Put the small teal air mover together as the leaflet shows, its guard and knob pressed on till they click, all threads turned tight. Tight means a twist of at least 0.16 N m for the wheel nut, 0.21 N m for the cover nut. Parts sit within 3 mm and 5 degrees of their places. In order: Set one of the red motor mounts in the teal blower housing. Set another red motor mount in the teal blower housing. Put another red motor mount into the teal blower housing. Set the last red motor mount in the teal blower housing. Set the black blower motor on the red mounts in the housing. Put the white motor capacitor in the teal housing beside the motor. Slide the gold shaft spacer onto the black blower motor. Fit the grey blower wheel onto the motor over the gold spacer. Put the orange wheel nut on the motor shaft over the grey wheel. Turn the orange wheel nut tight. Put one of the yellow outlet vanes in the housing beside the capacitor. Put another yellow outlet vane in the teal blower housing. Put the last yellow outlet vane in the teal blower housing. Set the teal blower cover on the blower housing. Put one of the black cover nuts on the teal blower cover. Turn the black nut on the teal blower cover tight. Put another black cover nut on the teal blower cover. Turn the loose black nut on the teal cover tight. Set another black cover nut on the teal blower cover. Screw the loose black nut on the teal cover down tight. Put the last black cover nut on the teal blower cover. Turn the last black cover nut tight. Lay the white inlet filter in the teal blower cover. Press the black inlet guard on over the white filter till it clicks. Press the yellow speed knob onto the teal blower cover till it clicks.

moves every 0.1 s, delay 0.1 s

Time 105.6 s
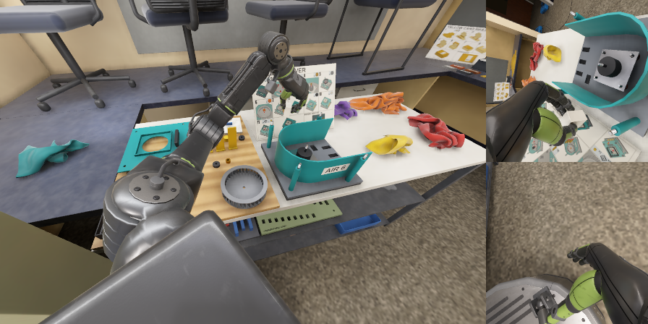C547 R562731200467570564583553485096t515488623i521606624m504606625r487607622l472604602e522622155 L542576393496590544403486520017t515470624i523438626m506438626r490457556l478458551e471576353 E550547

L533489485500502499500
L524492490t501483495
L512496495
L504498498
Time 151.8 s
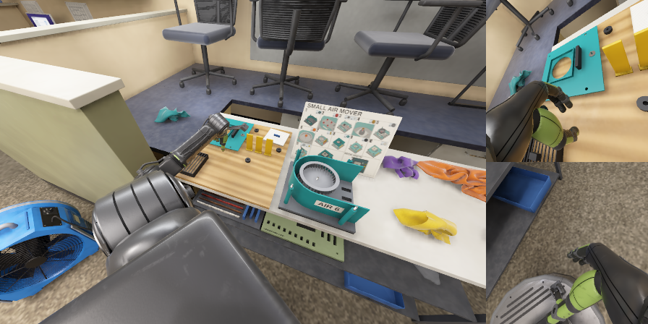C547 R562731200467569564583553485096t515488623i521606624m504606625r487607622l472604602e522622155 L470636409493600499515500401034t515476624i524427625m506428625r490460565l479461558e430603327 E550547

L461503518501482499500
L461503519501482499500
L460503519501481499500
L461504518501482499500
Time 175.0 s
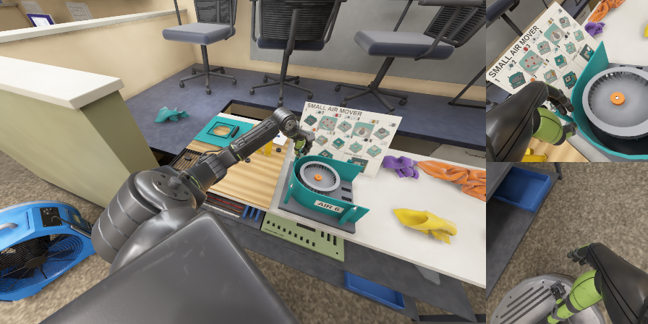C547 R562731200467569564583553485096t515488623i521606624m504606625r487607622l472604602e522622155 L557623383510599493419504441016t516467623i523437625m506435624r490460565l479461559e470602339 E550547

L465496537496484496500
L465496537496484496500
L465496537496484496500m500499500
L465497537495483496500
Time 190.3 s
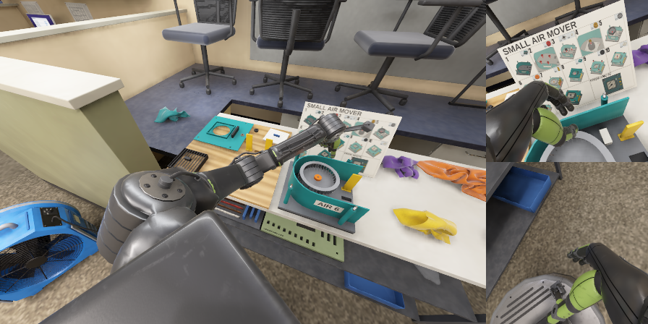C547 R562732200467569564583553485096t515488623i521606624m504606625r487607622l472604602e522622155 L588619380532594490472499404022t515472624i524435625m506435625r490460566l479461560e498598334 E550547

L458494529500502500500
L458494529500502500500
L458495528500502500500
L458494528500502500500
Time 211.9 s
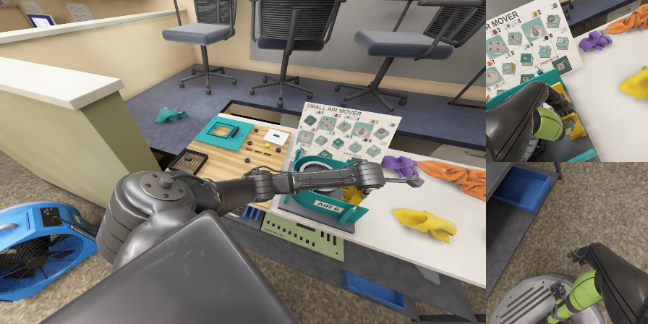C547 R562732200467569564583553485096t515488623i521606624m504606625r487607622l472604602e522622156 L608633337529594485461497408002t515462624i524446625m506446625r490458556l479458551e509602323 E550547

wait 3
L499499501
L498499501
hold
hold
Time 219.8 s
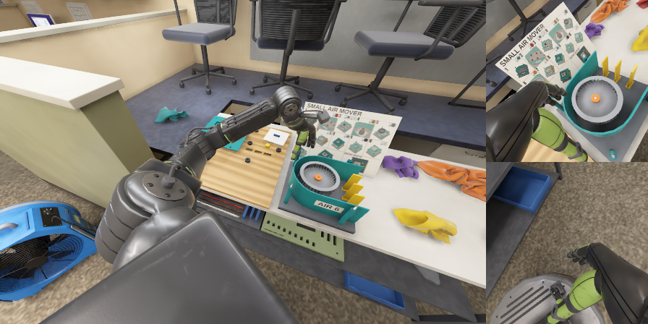C547 R562732200467569564583553485096t515488623i521606624m504606625r487607622l472604602e522622155 L552604364506597478426490434096t515512623i521394624m504394625r487397622l471399604e463587349 E550547

B502514488
L500500501 B505527476
L498501504 B508539465
B510548457
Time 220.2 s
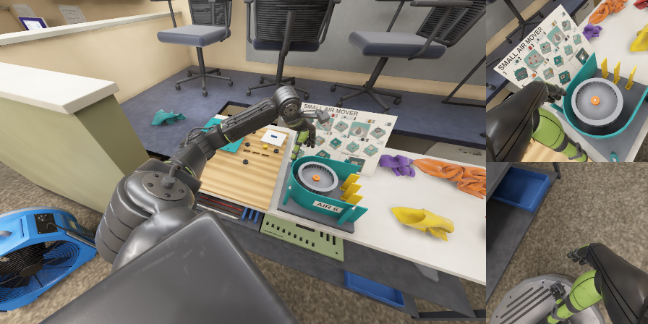C546 R561732201467569564583554485096t515488623i521606624m504606625r487607622l472604602e519622159 L552603365506598479426490434096t515512623i521394624m504393625r487393621l472396602e463587353 E550547

B511553453
B511554452
B510551454
B509545459
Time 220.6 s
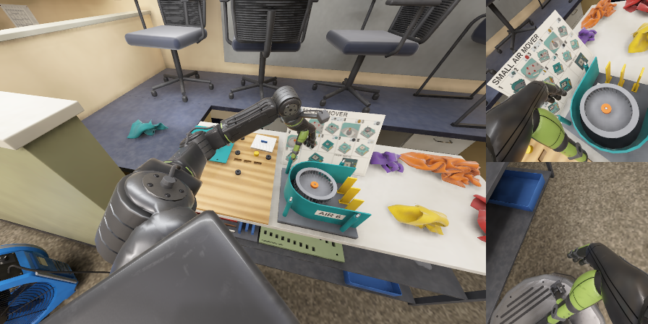C547 R562731200467570564583553485096t515488623i521606624m504606625r487607622l472604602e523622155 L553604364506597478426490434096t515512623i521394624m504393625r487393621l472395602e464587348 E550547

B507535468
B505522480
B502509491
hold
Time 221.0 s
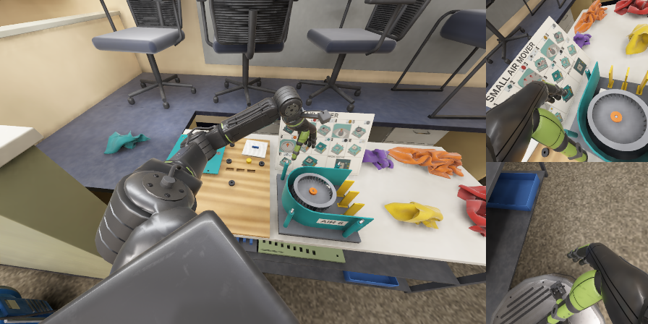C547 R563731199467570564583553484096t515488623i521606624m504606625r487607622l472604602e523622154 L553604364506597478426490434096t515512623i521394624m504393625r487393621l472395602e465587347 E550547

hold
hold
hold
hold
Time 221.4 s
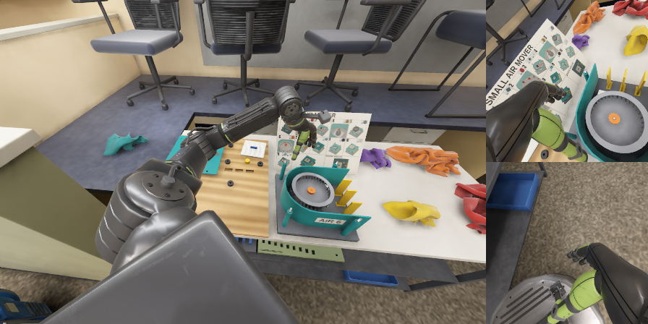C547 R562732200467569564583553485096t515488623i521606624m504606625r487607622l472604602e522622156 L553603365506597479426490434096t515512623i521394624m504393625r487393621l472395602e463587350 E550547

hold
hold
hold
hold
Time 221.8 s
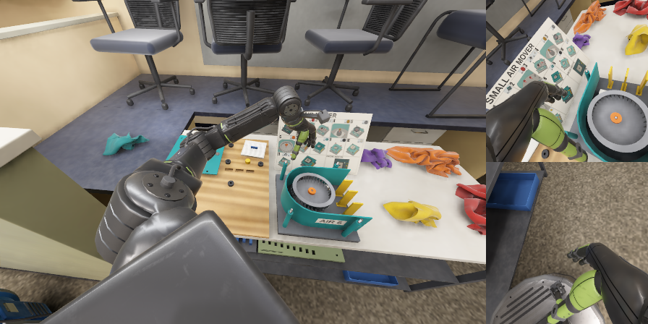C547 R562731200467570564583553485096t515488623i521606624m504606625r487607622l472604602e522622155 L553604364506597478426490434096t515512623i521394624m504393625r487393621l472395602e464587348 E550547

Le507510495
Le514521490
L501499500e518525487
Le520524485
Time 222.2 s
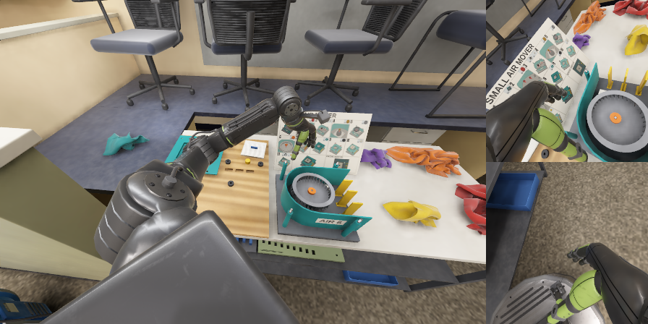C547 R562731200467569564583553485096t515488623i521606624m504606625r487607622l472604602e522622155 L553604364506597478426490434096t515512623i521394624m504393625r487393621l472395602e466591347 E550547

Le521522484
L500499499e522520483
Le516513488
hold
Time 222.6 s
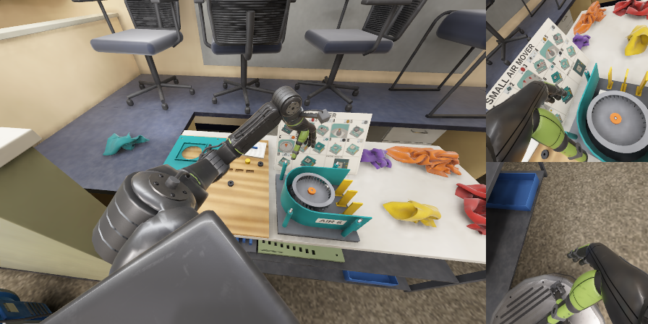C547 R562732200467569564583553485096t515488623i521606624m504606625r487607622l472604602e522622156 L553604365506597478426490434096t515512623i521394624m504393625r487393621l472395602e475601340 E550547

hold
hold
L492501504501502501500t500496501i500506501m500505500r500505500l500503502
L484504508501504501500t500489501i500516501m500513500r500513500l500509505
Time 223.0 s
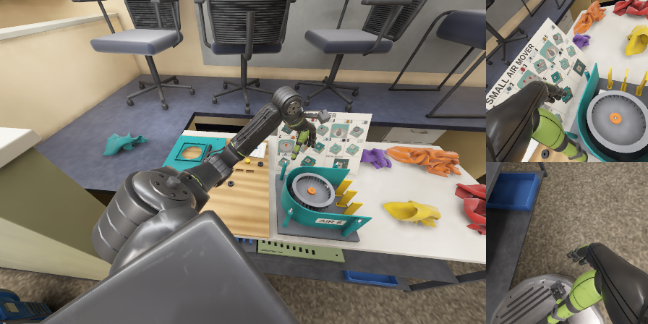C547 R562732200467569564583553485096t515488623i521606624m504606625r487607622l472604602e522622156 L552604365506597478426490434096t515512623i521394624m504393625r487393621l472395602e477602339 E550547

L474508513502506502500t500485501i500516501m500513500r500513500
L466510516502508503500t500487500i500513500m500513500r500512500l501509504
L460511519502510503500t500488500i500512500m500512500r500513500l501510503
L457513521502510504500t500487500i500512500m500512500r500513500l501510502
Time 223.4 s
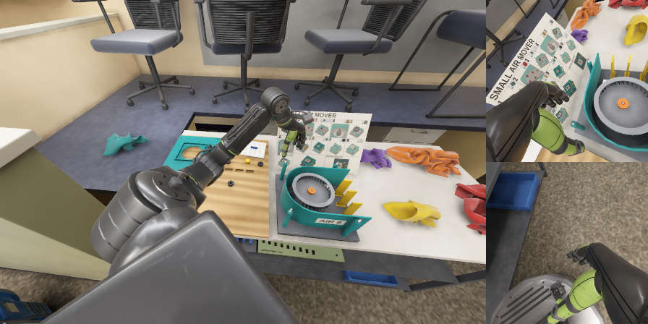C547 R562732200467569564583553485096t515488623i521606624m504606625r487607622l472604602e522622156 L542607370501598480421489440074t515498624i521411625m504407625r487407621l472405607e467602340 E550547

L457513521503510504500t500486500i500512500m500512500r500512500l500514501
L458513521503511504500t500488500i500512500m500512500r500512500l500513500
L458513521503511504500t500490500i500510500m500512500r500512500l500512500e472495497
L457513521503510504500t500491500i500505500m500510500r500507500l500505500e474495497
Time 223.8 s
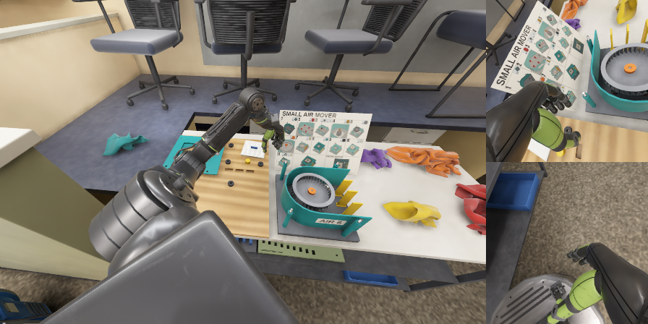C547 R562732200467569564583553485096t515488623i521606624m504606625r487607622l472604602e522622156 L524613379493599484413487453044t515483624i521426625m504422625r487422621l473421609e453600340 E550547

L457513520503510504500t500498500i500503500m500505500r500505500l500505500
L457513520503510504500t500497500m500503500r500503500l500504500
L457512520503511504500i500502500m500501500
L458513520502511504500t501494499i500504499m500502500
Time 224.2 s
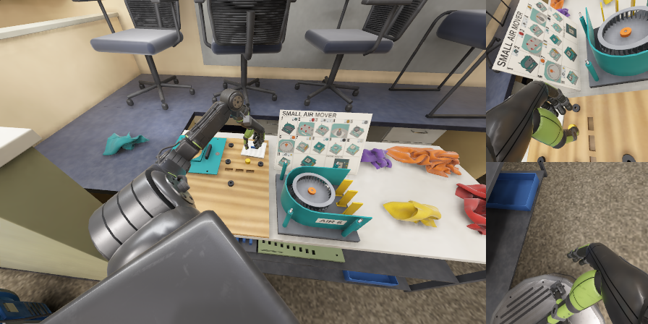C547 R562731200467570564583553485096t515488623i521606624m504606625r487607622l472604602e522622155 L505618388486599490407483466030t515477624i521432625m504431625r487431621l473429609e442597338 E550547

L458513520502510504500t500498500i500501500m500501500
L458513521503510504500i500499500
L458512520503511504500
L458512520503511505500
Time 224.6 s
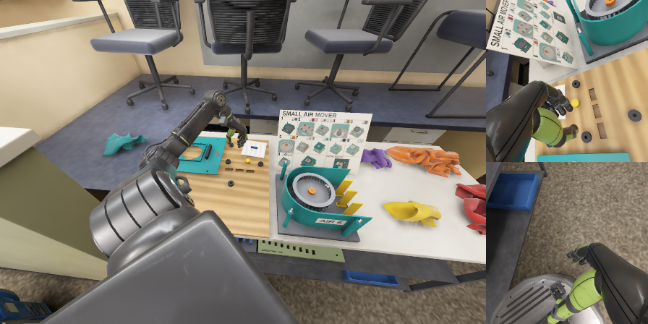C547 R562731200467570564583553485096t515488623i521606624m504606625r487607622l472604602e522622155 L489623396481598495404480479024t515473624i521434625m504433625r487432621l473430609e435593337 E550547

L458513520503511505500
L457513520503511504500
L457512520503511504500
L459513519503510504500
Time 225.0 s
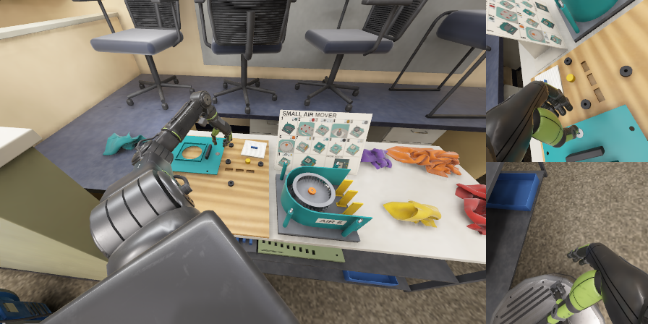C547 R562731200467569564583553485096t515488623i521606624m504606625r487607622l472604602e522622155 L468630406475597504403475496026t515474624i521433625m504433625r487432621l473430609e432588338 E550547

L464516517503509504500
L471520514503508504500
L484521508
L495519503
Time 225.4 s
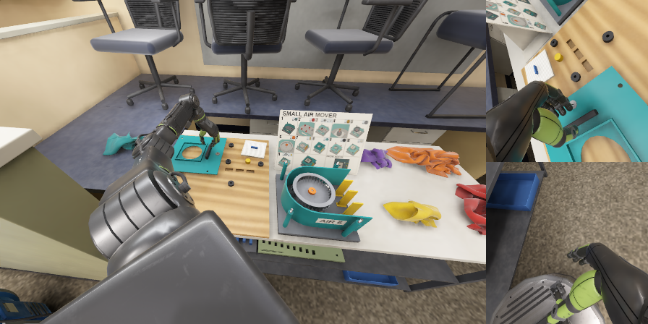C547 R562731200467569564583553485096t515488623i521606624m504606625r487607622l472604602e523622155 L452637414471595511405470508026t515474624i521433625m504433625r487432621l473430609e434584341 E550547

L500511500
hold
L501499499
hold
